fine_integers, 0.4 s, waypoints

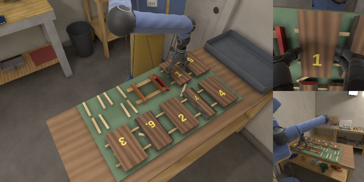R 463 77 52, 0 0 -100, -42 91 0, 108, tips 0 -69 177, 15 62 178, -15 62 178. Base. Camera 1326 -326 1032, -59 9 -80, 14 99 1
46295,7725,5250,-6760,30678,38,10798,0,-6873,17692,1517,6180,17812,-1517,6169,17812,0,0,0

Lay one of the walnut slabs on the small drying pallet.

46643,7109,7698,-6907,30691,105,9298,0,-5956,17713,1517,5410,17804,-1517,5401,17804,2,1,-4
